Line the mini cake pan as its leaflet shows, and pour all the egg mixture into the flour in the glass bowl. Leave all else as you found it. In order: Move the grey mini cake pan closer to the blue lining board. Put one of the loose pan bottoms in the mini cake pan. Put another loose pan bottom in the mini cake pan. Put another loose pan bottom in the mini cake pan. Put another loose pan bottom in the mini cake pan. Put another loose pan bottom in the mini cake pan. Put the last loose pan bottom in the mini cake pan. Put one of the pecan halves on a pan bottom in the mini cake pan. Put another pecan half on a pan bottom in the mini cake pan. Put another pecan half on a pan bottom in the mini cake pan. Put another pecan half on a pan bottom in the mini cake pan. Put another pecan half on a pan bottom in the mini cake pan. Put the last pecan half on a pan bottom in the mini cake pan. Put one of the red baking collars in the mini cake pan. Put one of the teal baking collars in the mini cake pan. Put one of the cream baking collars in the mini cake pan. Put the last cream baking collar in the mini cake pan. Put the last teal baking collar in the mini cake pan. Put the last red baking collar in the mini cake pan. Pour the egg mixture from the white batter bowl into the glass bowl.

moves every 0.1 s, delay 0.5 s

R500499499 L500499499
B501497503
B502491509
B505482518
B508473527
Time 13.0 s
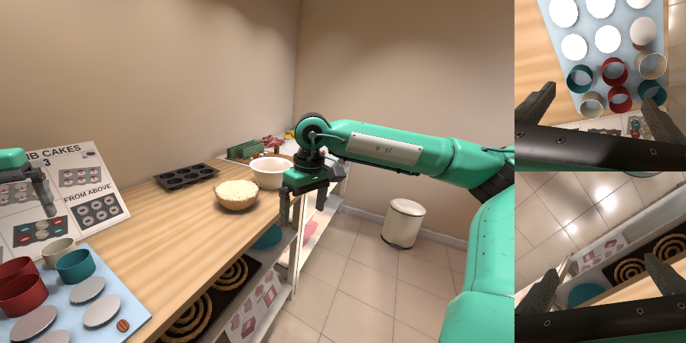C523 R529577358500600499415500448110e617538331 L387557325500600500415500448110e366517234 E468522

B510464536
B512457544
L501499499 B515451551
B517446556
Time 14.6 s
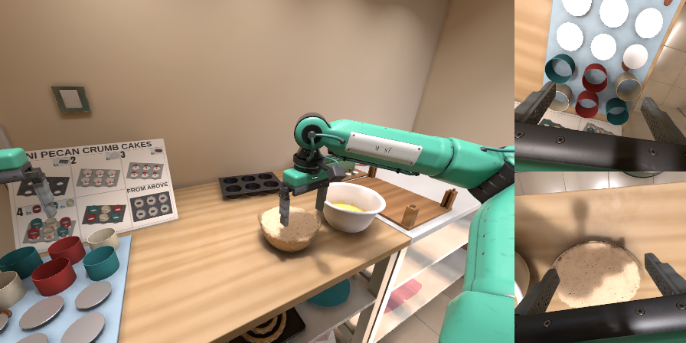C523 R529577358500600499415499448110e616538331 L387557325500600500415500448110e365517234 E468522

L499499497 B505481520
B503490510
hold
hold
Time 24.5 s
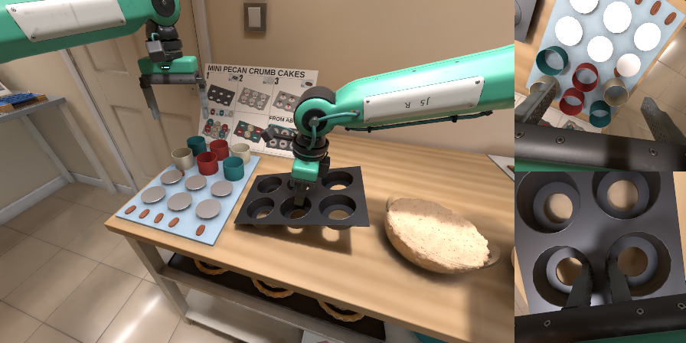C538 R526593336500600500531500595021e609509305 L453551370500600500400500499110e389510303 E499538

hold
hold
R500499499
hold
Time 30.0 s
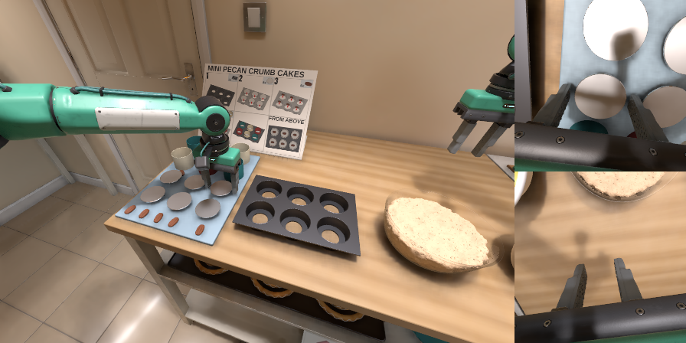C538 R619564347500600500405500531036e653535264 L475599356500600500405500530074e393527314 E499538

L499499499500501500496
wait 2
L499481499
L503465498
L519468494e517484502
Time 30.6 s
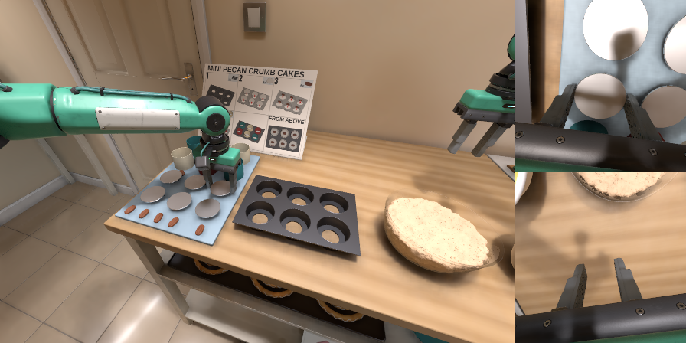C538 R619564347500600500405500531036e653535264 L475599356500600500405500531063e393527314 E499538

L537483491e531487509
L547493490e540493514
L549498489e541497514
L549499488e542497512
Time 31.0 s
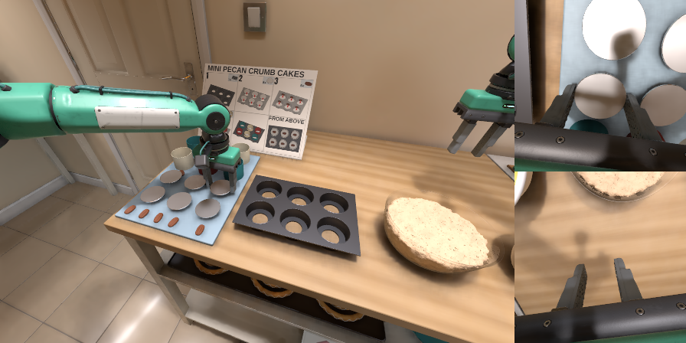C538 R619564347500600500405500531036e653535264 L475594356500600500405500531063e393524313 E499538

L549499488e543499511
L550499488e545500509
L550500488e546501507
L550499489e546502505
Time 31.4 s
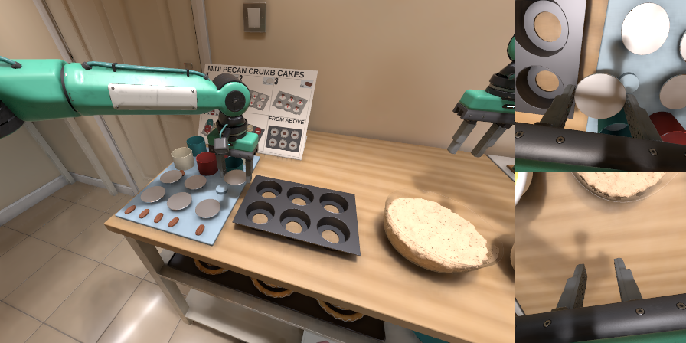C538 R619564347500600500405500531036e653535264 L491587353499600500405499531063e408520317 E499538

L550499489e547503503
L549499488e548503500
L549499488
L546501489
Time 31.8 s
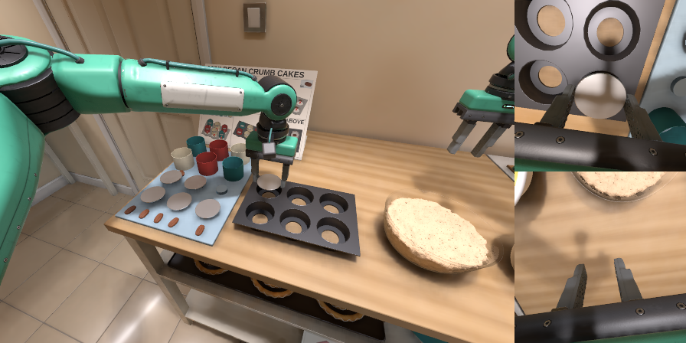C538 R618564347500600500405500531036e653535264 L514587348499600500405500531063e428519321 E499538

L538504491
L521503494
L506501497
hold
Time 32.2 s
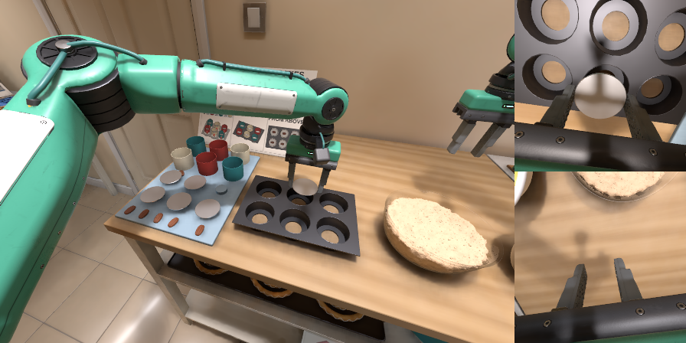C538 R618564347500600500405500531036e653535264 L536587343499600500405500531063e449520321 E499538

hold
hold
hold
L498506497
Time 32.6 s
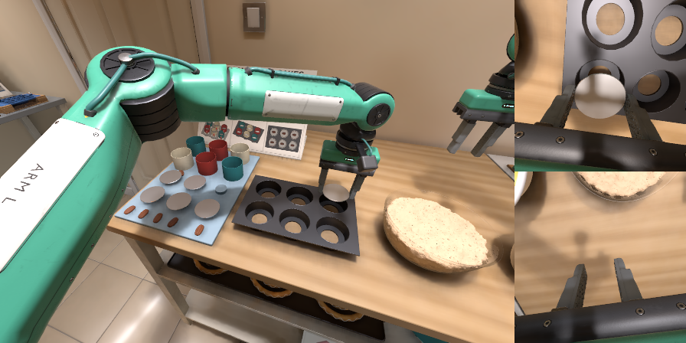C538 R618564347500600500405500531036e652535265 L550589340500600500405500531063e458522320 E499538

L496513495e500503501
L497512496
L499507498
L499505499
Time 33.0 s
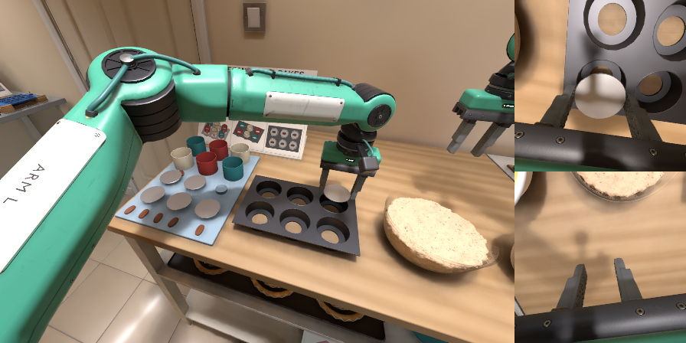C538 R618564347500600500405500531036e652535265 L550589340500600500405500531063e458522320 E499538

L499503499500499500510
L499501499500499500508
hold
hold
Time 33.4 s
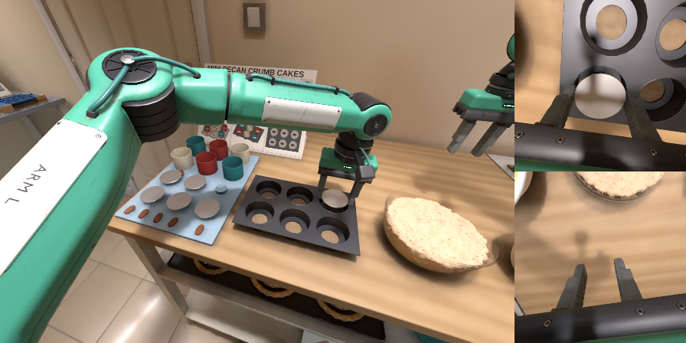C538 R618564347500600500405500531036e652535265 L549593339500600500405500531063e458523321 E499538

hold
hold
L486490499
L471482499501500500503
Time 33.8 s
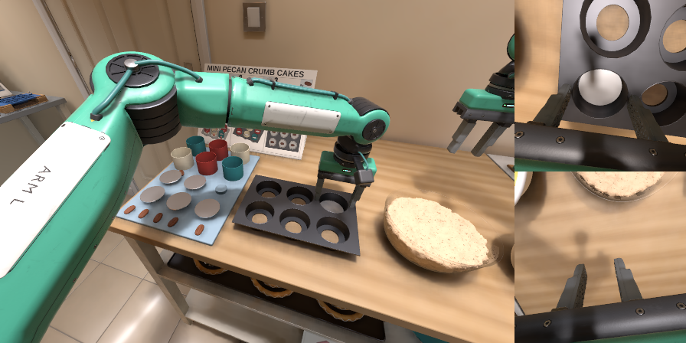C538 R618564347500600500405500531036e652535265 L549595339500600500405500530071e458524321 E499538

L459484498e462487501
L453492497e457491501
L451496498e455494500
L450499499499500500500e454497499
L450499498e454499497
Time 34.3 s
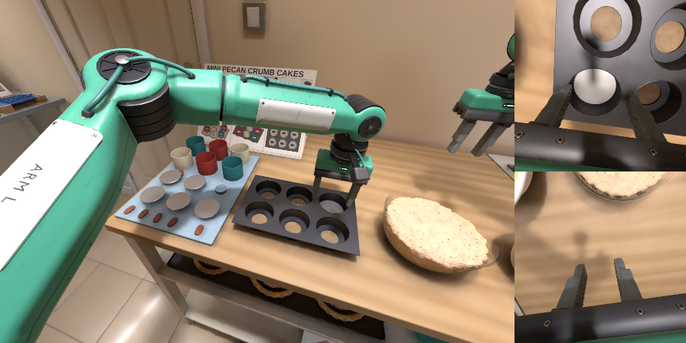C538 R618564347500600500405500531036e652535265 L543591339500600500405500530073e452521321 E499538

L450499498e455499494
L450499498e456500492
L450499498e456501490
L450500498e456503488
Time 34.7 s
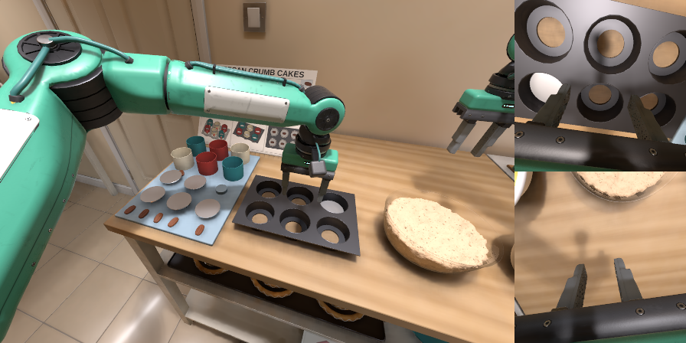C538 R618564347500600500405500531036e653535265 L520590339500600500405500530074e431518321 E499538

L451500498e457504486
L451499498e458505484
L451499498e459506482
L454502498e462508483
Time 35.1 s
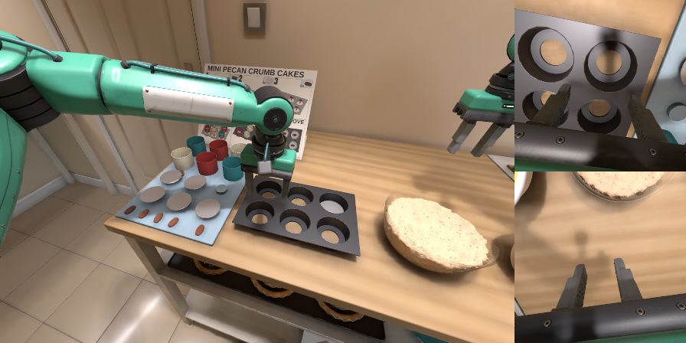C538 R618564347500600500405500531036e653535265 L501589338500600500405500530074e411517317 E499538

L461504499e469508485
L477503499
hold
hold
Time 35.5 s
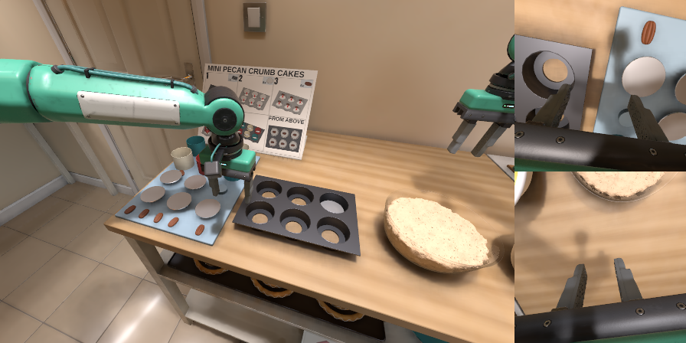C538 R619564347500600500405500531036e653535265 L479589338500600500405500530074e391519309 E499538

hold
L498507498
L498514497
L499517498
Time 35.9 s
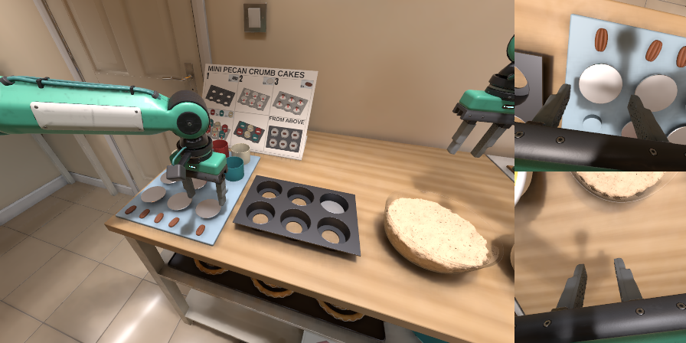C538 R619564347500600500405500531036e653535265 L469591338500600500405500530074e382521305 E499538

L499515499
R499499499 L499510499
L499505499
hold
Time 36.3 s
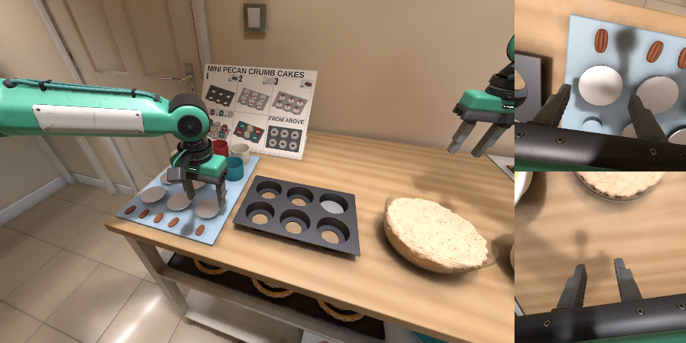C538 R619564347500600500405500531036e653535265 L468594338500600500405500530074e382523306 E499538

hold
L500500499500500500486
hold
hold
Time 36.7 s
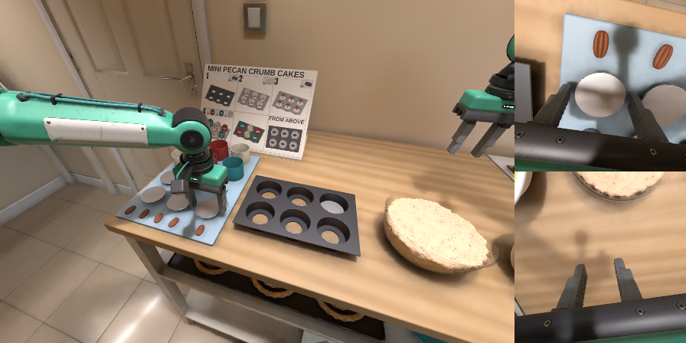C538 R619564347500600500405500531036e653535265 L468599337500600500405500530074e382525307 E499538

hold
L499499499500500499496
hold
hold
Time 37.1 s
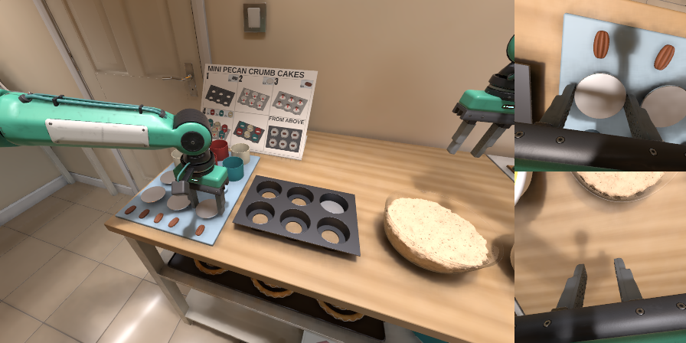C538 R619564347500600500405500531036e653535265 L469599337500600500405500530063e382525307 E499538

hold
L511487496
L526476493e523483507
L539479489
L548488487
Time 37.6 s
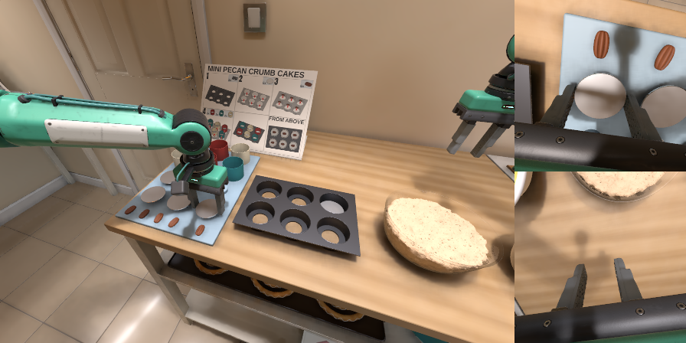C538 R619564347500600500405500531036e653535265 L469599337500600500405500530063e382525307 E499538

L551495486
L551498486500500500500e549491516
L551499485e551492513
L552498485e551496512
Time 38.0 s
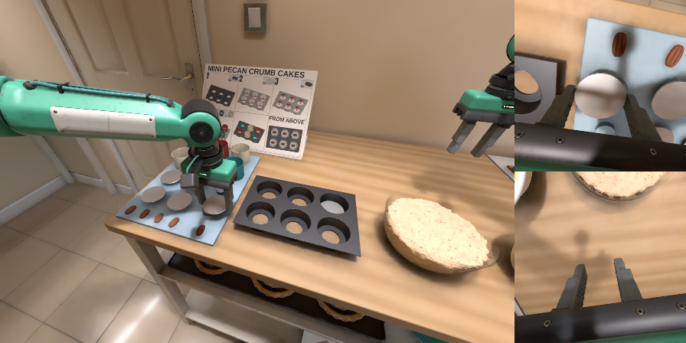C538 R619564347500600500405500531036e653535265 L479592335500600500405500530063e390520310 E499538

L552499486e551498510
L552499486e551499507
L552499486e551501504
L551500486e551502502
